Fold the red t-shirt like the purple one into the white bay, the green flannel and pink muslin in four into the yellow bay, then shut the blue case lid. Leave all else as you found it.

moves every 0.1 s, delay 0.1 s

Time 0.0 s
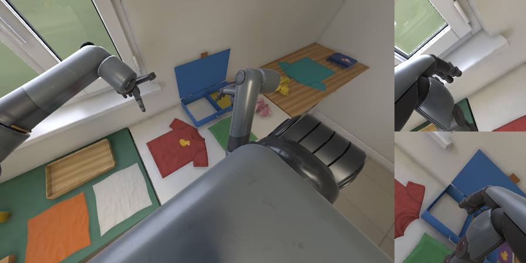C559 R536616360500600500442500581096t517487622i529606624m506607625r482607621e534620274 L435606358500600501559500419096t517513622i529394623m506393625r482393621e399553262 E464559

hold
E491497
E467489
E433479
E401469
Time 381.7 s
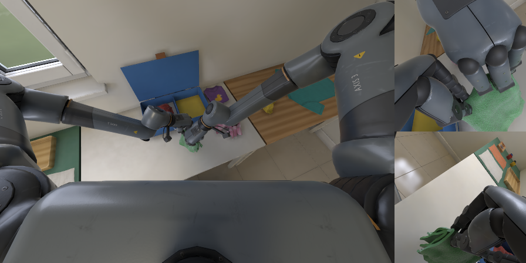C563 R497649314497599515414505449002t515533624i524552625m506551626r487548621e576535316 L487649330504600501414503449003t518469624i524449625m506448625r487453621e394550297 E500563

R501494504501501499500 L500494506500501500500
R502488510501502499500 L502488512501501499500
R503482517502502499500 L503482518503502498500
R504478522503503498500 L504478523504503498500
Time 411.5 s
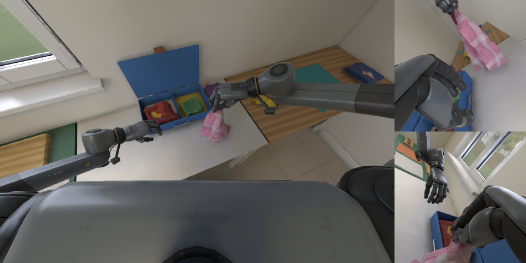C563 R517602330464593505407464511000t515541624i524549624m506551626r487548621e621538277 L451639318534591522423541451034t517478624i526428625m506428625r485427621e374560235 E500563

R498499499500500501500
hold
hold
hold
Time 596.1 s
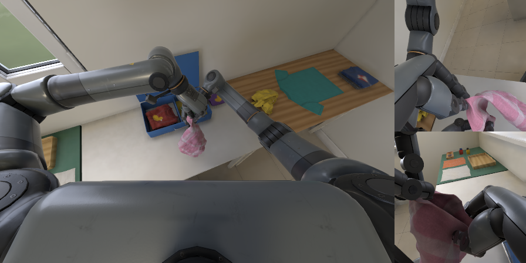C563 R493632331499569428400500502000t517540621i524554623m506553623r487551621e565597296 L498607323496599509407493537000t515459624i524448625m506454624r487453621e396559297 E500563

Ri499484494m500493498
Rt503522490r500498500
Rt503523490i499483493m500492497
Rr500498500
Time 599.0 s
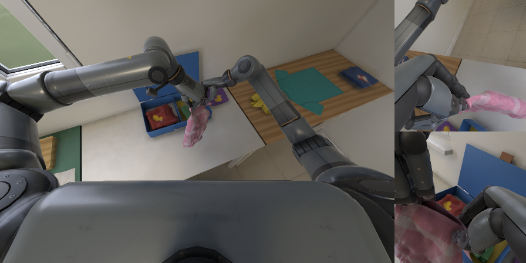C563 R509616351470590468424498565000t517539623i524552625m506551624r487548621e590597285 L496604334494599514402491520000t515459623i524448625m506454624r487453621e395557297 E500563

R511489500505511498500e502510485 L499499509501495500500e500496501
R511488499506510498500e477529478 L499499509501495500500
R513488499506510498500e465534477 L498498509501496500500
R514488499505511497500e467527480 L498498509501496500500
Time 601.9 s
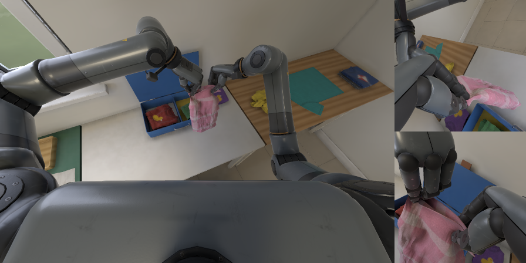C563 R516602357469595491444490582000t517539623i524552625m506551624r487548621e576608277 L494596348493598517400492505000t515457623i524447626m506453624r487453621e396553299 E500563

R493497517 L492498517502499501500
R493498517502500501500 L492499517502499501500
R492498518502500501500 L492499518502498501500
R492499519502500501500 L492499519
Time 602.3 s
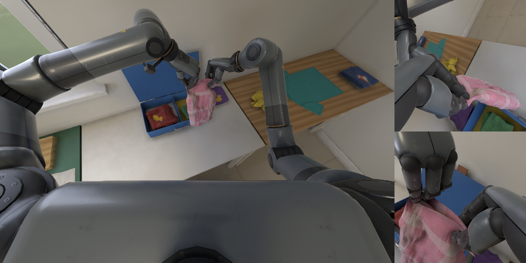C563 R513600364468594493444487582000t517539623i524552625m506551624r487548621e573606282 L491595355492598519400491503000t516457623i524447626m506453624r487453621e397553300 E500563

R492499520502501501500 L491500519502499500500
R492499520502501501500 L491500520502499500500
R492499520502500501500 L491499520502498501500
R492499521502500501500 L491499521502498501500
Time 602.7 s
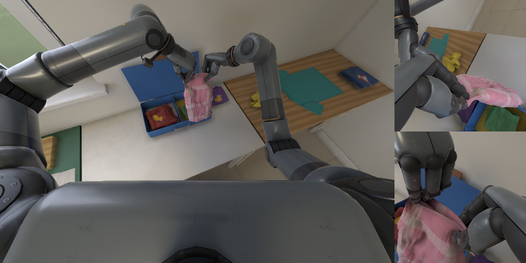C563 R510600373466594495445485582000t517539623i524552625m506551624r487548621e570603287 L488595364492597521400492501000t516457623i524447626m506453624r487453621e399553301 E500563

R491499522502500502500 L490500522502499501500
R491499522 L490500522502499501500
R492499522502500501500 L490500521502499501500
R494499519 L491500518e504495504
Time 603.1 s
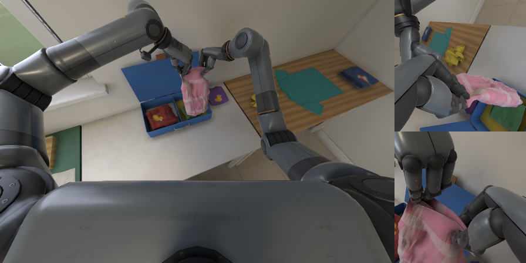C563 R506600382464593497446482582000t517539623i524552625m506551624r487548621e567600293 L484595373491597524400491499000t516457623i524447626m506453624r487453621e401553303 E500563

R496499514 L493500513501499501500e503495503
R498499507501501501500 L495499507
hold
R501499500501500500500
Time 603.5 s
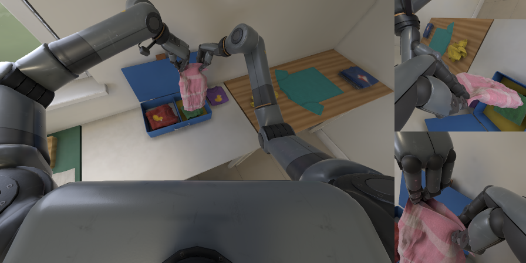C563 R504600388463593498447480582000t517539623i524552625m506551624r487548621e564597296 L482595379490596525401490498000t516457623i524447626m506453624r487453621e403552304 E500563

hold
hold
hold
hold
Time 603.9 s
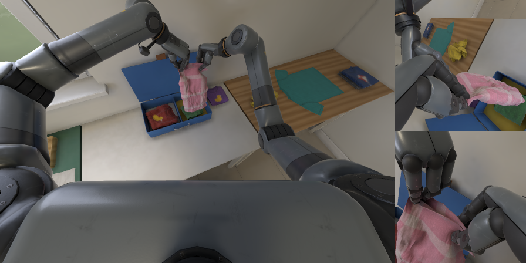C563 R504600388463593499447480582000t517539623i524552625m506551624r487548621e564597296 L482594379490596525401490498000t516457623i524447626m506453624r487453621e403552304 E500563

hold
hold
hold
Re498502502 Le499503499
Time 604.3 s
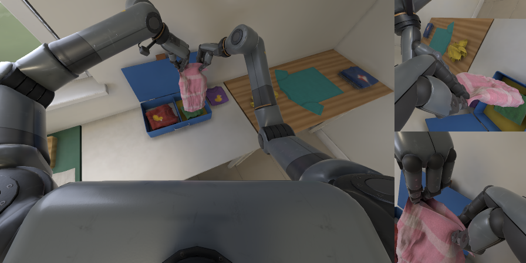C563 R504600388463593499447480582000t517539623i524552625m506551624r487548621e564597296 L482594379490596525401490498000t516457623i524447626m506453624r487453621e403552304 E500563

Re498505504 L498500500e499505500
R500498501e500506505 Le499507500
Re501506506 Le499507500
Re502507506 L499499500e500508500
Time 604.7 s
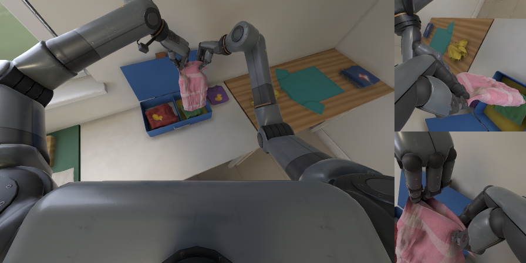C563 R504597388463593499447480582000t517539623i524552625m506551624r487548621e564596297 L482592379490596525401490497000t516457623i524447626m506453624r487453621e403551304 E500563

Re502509507 Le500509501
Re501510508 L499499500500500500500e500510501
Re501510509 L498499500e500511501
Re501510509 Le501511501
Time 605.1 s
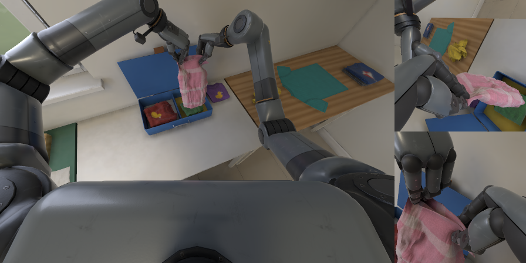C563 R504590388463593499447480582000t517539623i524552625m506551624r487548621e564594299 L482585379490596525401490498000t516457623i524447626m506453624r487453621e403548305 E500563

Re501510509 Le501512501
Re501509509 Le501512501
Re501509509 Le502511501
R501498500e500509509 Le502511501
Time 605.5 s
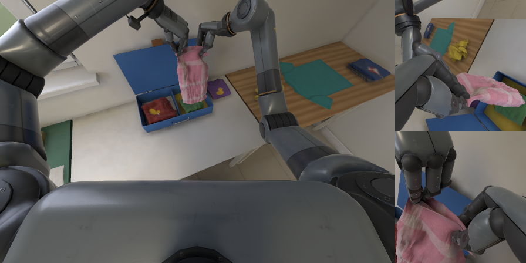C563 R504581388463593499447480582000t517539623i524552625m506551624r487548621e564590303 L482575379490596525400490498000t516457623i524447626m506453624r487453621e404545306 E500563

Re500509509 Le502511501
Re500507508 Le502511501
Re498506506 L498500500e502509501
Re496506505 Le502507501
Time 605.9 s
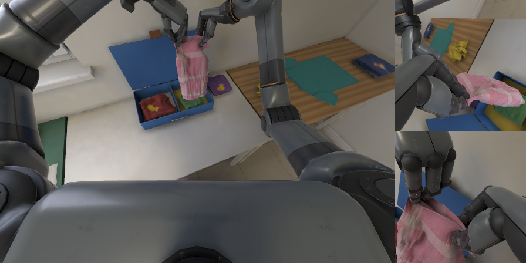C563 R504572388463593499447480582000t517539623i524552625m506551624r487548621e564585306 L482566379490596525400490498000t516457623i524447626m506453624r487453621e405541306 E500563

Re496505505 Le501506501
Re497504504 Le501505500
R500500500
hold
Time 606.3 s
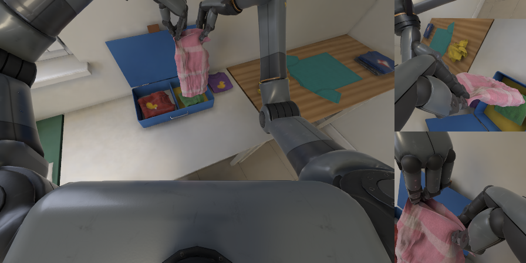C563 R504567388463593499447480582000t517539623i524552625m506551624r487548621e562583308 L482561379490596525400490498000t516457623i524447626m506453624r487453621e406539307 E500563

R501499500
hold
hold
hold
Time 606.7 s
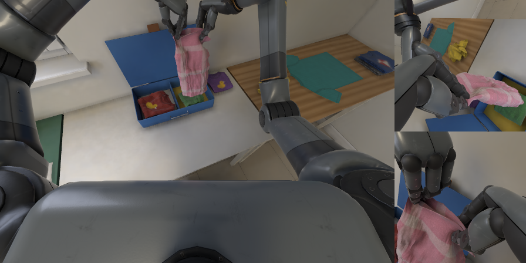C563 R504567388463593499447480582000t517539623i524552625m506551624r487548621e562583308 L482561379490596525400490498000t516457623i524447626m506453624r487453621e406539307 E500563

hold
hold
hold
R499499504 L497500504
R497500509 L495501508
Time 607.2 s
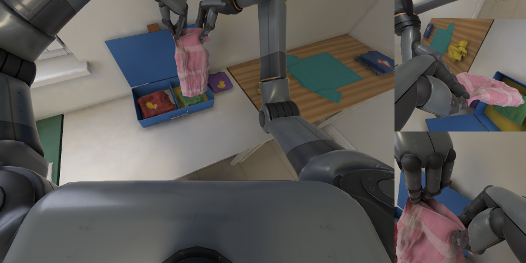C563 R504567388463593499447480582000t517539623i524552625m506551624r487548621e562583308 L482561379490596525400490498000t516457623i524447626m506453624r487453621e406539307 E500563

R494500513 L493501513501499500500
R493500516501500500500 L491501517
R493500518 L491501517501499501500
R493500517501500501500 L491501517501499501500
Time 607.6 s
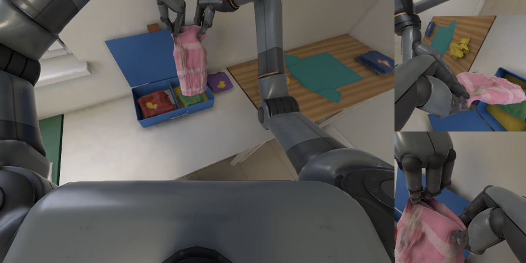C563 R502567393463593499447480582000t517539623i524552625m506551624r487548621e560580310 L480561384490596526400491497000t516457623i524447626m506453624r487453621e408539308 E500563

R494500517e502486507 L492501516
R494500517 L492501516501499501500
R495500516501500500500 L492502516
R494501515502500501500 L491502515501499500500
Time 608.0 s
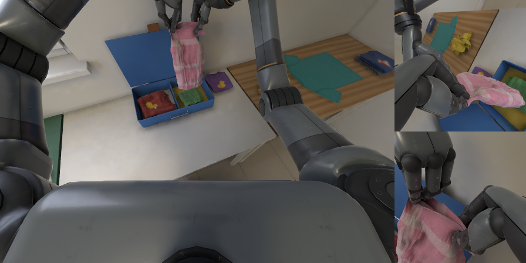C563 R498567401462593500447479582000t517539623i524552625m506551624r487548621e559574313 L477562392489596527401490496000t516457623i524447626m506453624r487453621e411538310 E500563

R494501515 L491502514501499500500
R494501515 L492502514501499501500
R495501514 L492503514501498501500
R496502514501501500500 L493505514
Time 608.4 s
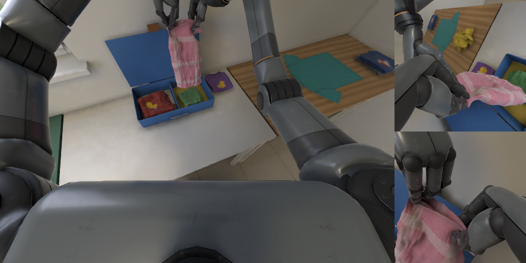C563 R495568407462592501447478582000t517539623i524552625m506551624r487548621e556569315 L474562398489596527401490494000t516457623i524447626m506453624r487453621e415538312 E500563

R496505514 L493507513501499500500
R496508513 L493509513501499500500
R496509513 L493511512
R496511513 L493513512500499500500
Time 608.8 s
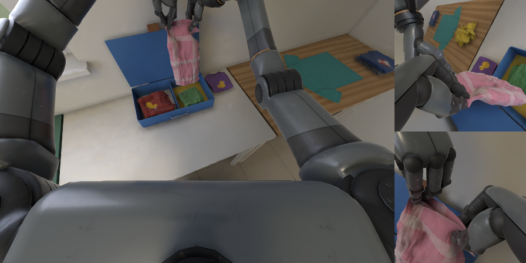C563 R493571413462592501448477582000t517539623i524552625m506551624r487548621e552563317 L471565404489595528401491493000t516457623i524447626m506453624r487453621e418539314 E500563

R497513512 L493514511500498500500
R497513512 L494515511
R498510510 L495513509
R499507507 L495509506501499501500
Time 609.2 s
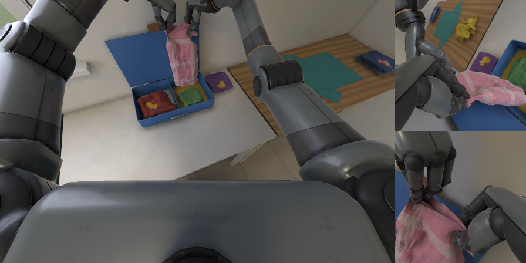C563 R491577418462592501448477582000t517539623i524552625m506551624r487548621e549558318 L469571409489595528401491491000t516457623i524447626m506453624r487453621e422541315 E500563

L497505502
R502500501 L498502500
hold
hold
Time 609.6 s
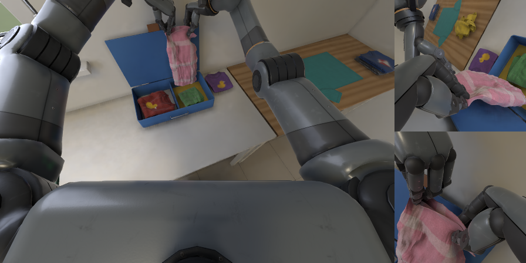C563 R490579419462592501448477582000t517539623i524552625m506551624r487548621e548555318 L469574411488595528401491490000t516457623i524447626m506453624r487453621e423542316 E500563

hold
hold
hold
R502498501
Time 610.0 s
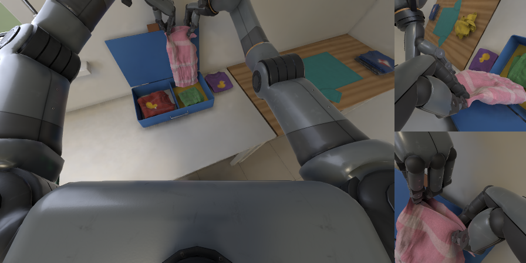C563 R490579420462592501448477582000t517539623i524552625m506551624r487548621e548555318 L469574411488595529401491490000t516457623i524447626m506453624r487453621e423542315 E500563

hold
hold
hold
hold
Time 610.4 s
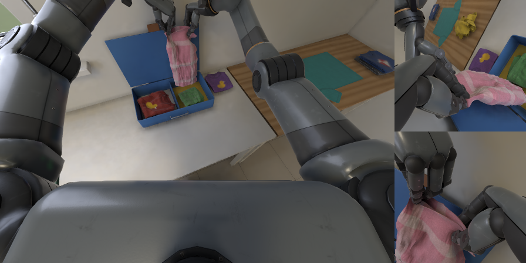C563 R490579420462592501448477582000t517539623i524552625m506551624r487548621e548555318 L469574411488595529401491490000t516457623i524447626m506453624r487453621e423542316 E500563

hold
hold
hold
hold
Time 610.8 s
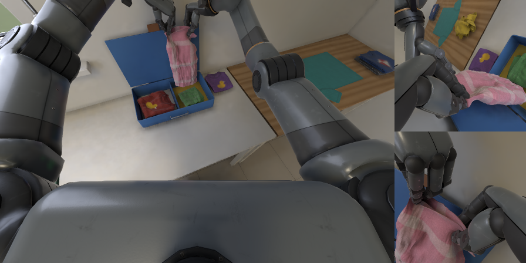C563 R490579420462592501448477582000t517539623i524552625m506551624r487548621e548555318 L469574411488595529401491490000t516457623i524447626m506453624r487453621e423542316 E500563

R502502501 L498503499
R502505500501500501500 L499507499
R503510499 L499512499
R504513499502501501500 L500515498
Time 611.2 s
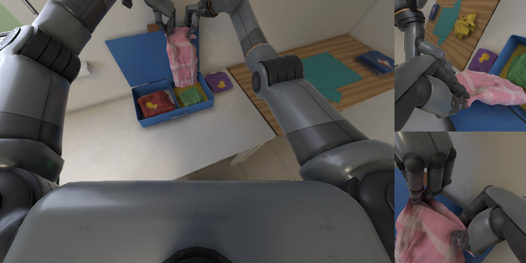C563 R490581419461592501448477582000t517539623i524552625m506551624r487548621e548557318 L469575411488595529401491490000t516457623i524447626m506453624r487453621e422542315 E500563

R503513498 L500515497e493506497
R503512497 L499514496e492504497
R504511495 L500512494500500500500
R504511493 L501512493499500500500
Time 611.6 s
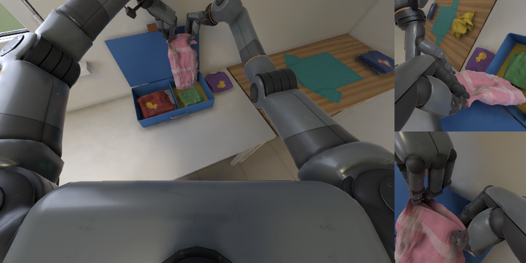C563 R490586418460592503449475582000t517539623i524552625m506551624r487548621e549564316 L469581409488595529401491490000t516457623i524447626m506453624r487453621e420545314 E500563

R505510492 L502512492
R506510491499499499500 L503511490
R506509490 L503510488
R506508489499499499500 L503510487499500500500
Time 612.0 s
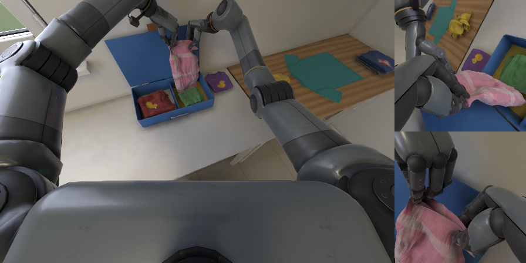C563 R492591415461592502448476582000t517539623i524552625m506551624r487548621e552572314 L471586406489595528401491490000t516457623i524447626m506453624r487453621e417548313 E500563

R507509489 L503510488
R507509489499500499500 L503511488
R506509490498500499500 L503511489499499499500
R506509490 L502511489
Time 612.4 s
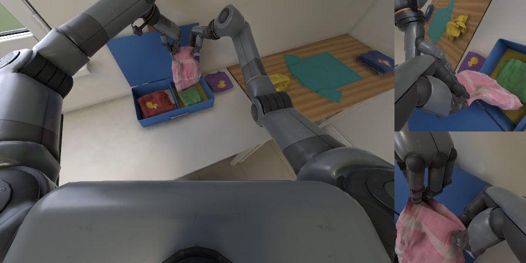C563 R494596410462593501448478582000t517539623i524552625m506551624r487548621e554578311 L473590401489596527401491491000t516457623i524447626m506453624r487453621e413550311 E500563

R505510490 L502510489
R505510490499499499500 L503511489499499500500
R506510490e509507494 L503511490
R506510490e510509493 L503511490499499500500
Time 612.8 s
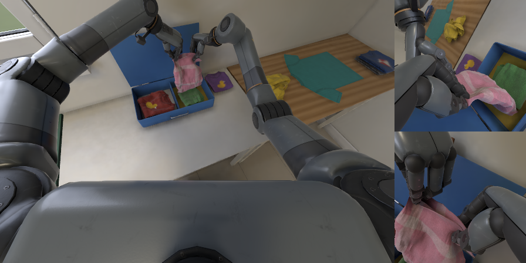C563 R496600405463593499447480582000t517539623i524552625m506551624r487548621e557584308 L475594396490596526401492489000t516457623i524447626m506453624r487453621e409553309 E500563

R506510490 L503511490499499500500
R505510490499499500500 L503511489
R504510491499499499500 L502511489499499499500
R505510491 L502511490
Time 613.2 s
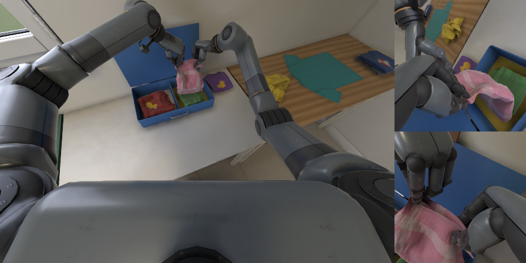C563 R498605401463593498447480582000t517539623i524552625m506551624r487548621e560589304 L477599392490596525401493488000t516457623i524447626m506453624r487453621e407555307 E500563

R505510490499499499500 L502511490499499500500
R505510490 L503512489499499500500
R505510491499500499500 L503511490499499500500
R505511491498500499500 L503511490499499500500
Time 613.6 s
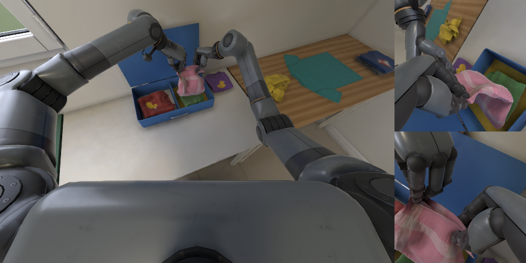C563 R500610396465594497446482582000t517539623i524552625m506551624r487548621e562593301 L478604387491597523401494487000t516457623i524447626m506453624r487453621e405558305 E500563

R505511491498499499500 L503511490499499499500
R505511490 L502512490498499499500
R505511490499499499500 L502512490e496501497
R505510491499499499500 L503511490499499500500
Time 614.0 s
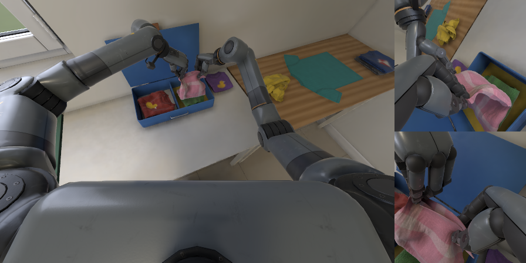C563 R502614392466594495445484582000t517539623i524552625m506551624r487548621e564596297 L480609383492597521401495486000t516457623i524447626m506453624r487453621e404560303 E500563

R504510491499499499500 L503511490499499500500
R504510491499499499500 L502511491499499499500
R504509493499499499500 L501509492499499499500
R503506495499499499500 L501507494499499500500
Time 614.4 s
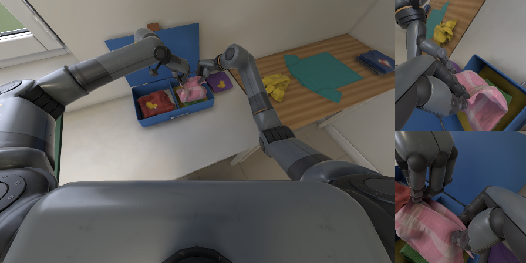C563 R504619388467594493444487582000t517539623i524552625m506551624r487548621e565599294 L482614379493598520401496485000t516457623i524447626m506453624r487453621e402561302 E500563

L500504497
hold
R501500500
hold
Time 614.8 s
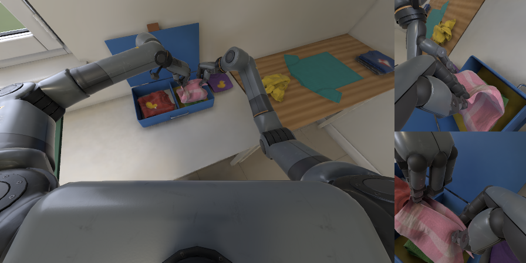C563 R504621386468594492444488582000t517539623i524552625m506551624r487548621e566600293 L482615378493598519401496484000t516457623i524447626m506453624r487453621e402562301 E500563

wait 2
R501499501e500504502 Le499503500
R501498501e500508503 L499500500e499506501
Re501510505 L499499500e498508501
Re503511505 Le498509501
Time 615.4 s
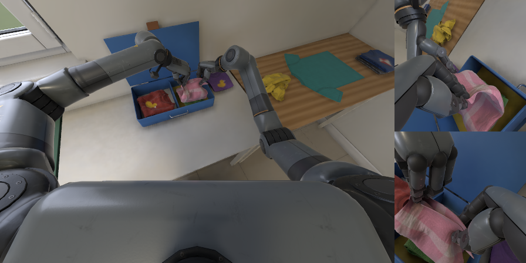C563 R504618386468594492444488582000t517539623i524552625m506551624r487548621e566599293 L482613378493598519401496484000t516457623i524447626m506453624r487453621e402561302 E500563

Re503512506 Le498510501
Re502512506 Le498511501
Re502512506 Le499510501
R500499500e502511506 Le499509501
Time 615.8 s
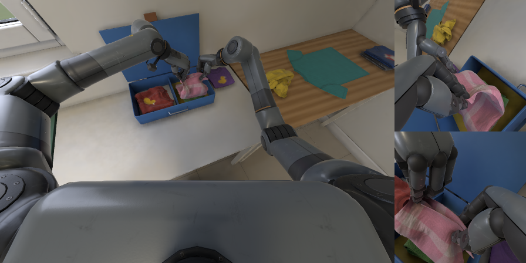C563 R504611387468594492444488582000t517539623i524552625m506551624r487548621e566597295 L482605378493598519401496484000t516457623i524447626m506453624r487453621e401558302 E500563

R500499501e502509505 L499500500e499508501
Re502506504 Le500506501
R500500500
hold
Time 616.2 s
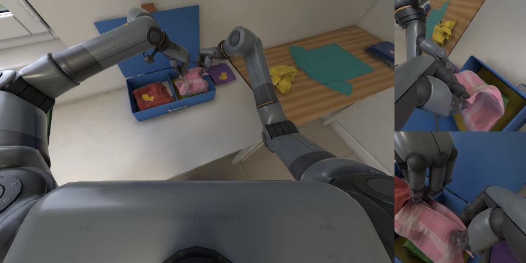C563 R504604387468594492444488582000t517539623i524552625m506551624r487548621e567595297 L483599378493598519401496484000t516457623i524447626m506453624r487453621e401555302 E500563

R500499500
hold
hold
hold
R499500502 L497501503
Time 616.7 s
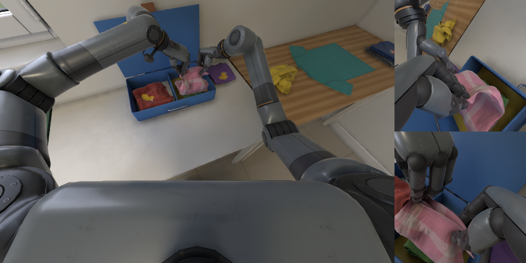C563 R504604387468594492444488582000t517539623i524552625m506551624r487548621e567595298 L483599378493598519401496484000t516457623i524447626m506453624r487453621e401555302 E500563

R497501505 L495502506
R495502509 L493503510499499500500
R494502511 L492505513
R494503511 L492506514499499499500
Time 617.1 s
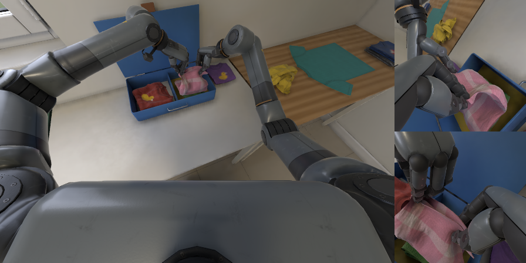C563 R503604389468594492444488582000t517539623i524552625m506551624r487548621e566594299 L481599380493598519401496483000t516457623i524447626m506453624r487453621e402555303 E500563

R494504511499499499500 L491506514
R494504510 L492506513499499500500
R495504510 L492507513499499500500
R495506509 L492507512499498500500
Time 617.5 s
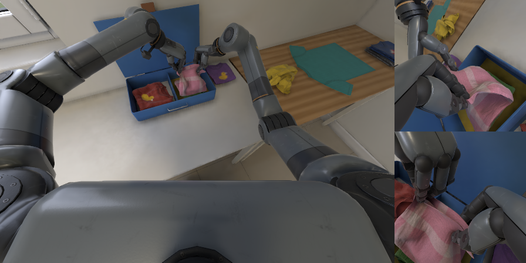C563 R500606393469595490443489582000t517539623i524552625m506551624r487548621e563590302 L478602386494598517402497482000t516457623i524447626m506453624r487453621e404557305 E500563

R495505509 L493508512
R496506509 L493509511499499500500
R496507509 L493509510
R497508508500500499500 L493510510500499500500
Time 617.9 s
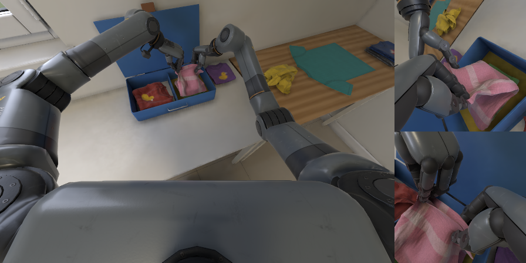C563 R498609397469595490443490581000t517539623i524552625m506551624r487548621e560588305 L476605391494599515402497481000t516457623i524447626m506453624r487453621e407558307 E500563

R497508508 L493511510500498500500
R497509508500500500500 L493512510499499500500
R497510507 L493513509499499500500
R498511507 L493514509
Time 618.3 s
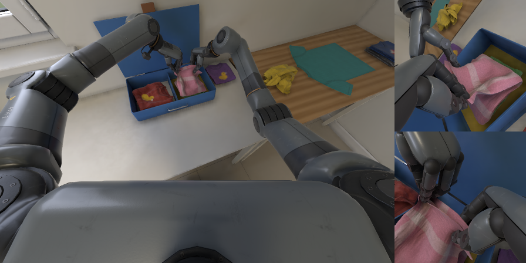C563 R496613400469595490443490582000t517539623i524552625m506551624r487548621e557585307 L473610395495599514402498479000t516457623i524447626m506453624r487453621e411560308 E500563

R498511507500500499500 L493515508499499500500
R499509505 L494512506
R500506504 L495509504500499500500
L496505503
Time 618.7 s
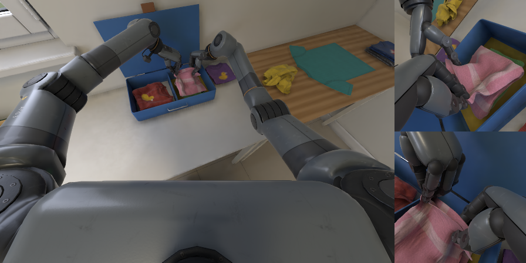C563 R494618402470595489443491582000t517539623i524552625m506551624r487548621e555583308 L472615399495599512402498478000t515457623i524447626m506453624r487453621e414562309 E500563

R502500501 L497502501
hold
hold
hold
R502500502 L497503501
